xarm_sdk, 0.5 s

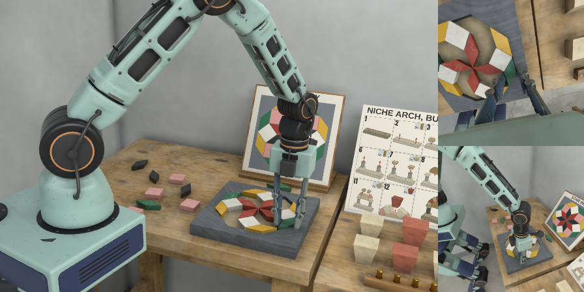R 449 -236 52, 0 0 -100, 19 -98 0, 35. Base. Camera -520 -667 652, 78 51 -37, 55 -83 2
arm.set_servo_cartesian([448.9, -236.1, 52.4, -179.8, 0.0, 11.2])
arm.set_gripper_position(216)
base.move(0.0, 0.0, 0.0)

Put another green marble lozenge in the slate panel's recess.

arm.set_servo_cartesian([442.8, -210.4, 81.2, -179.7, 0.2, 7.3])
base.move(-0.1, -0.2, 0.0)
